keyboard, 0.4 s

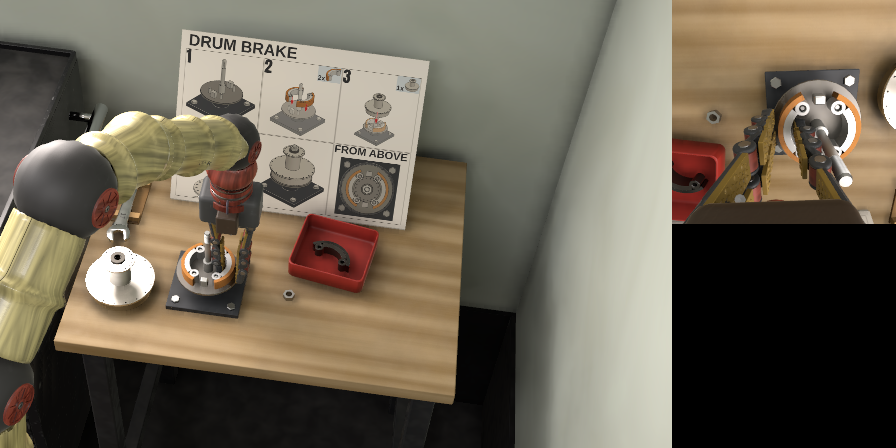R -76 1383 1118, -1 100 0, -99 -1 10, 21. Base. Camera 1447, 5 75 66, 100 -7 0

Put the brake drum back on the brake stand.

> r3
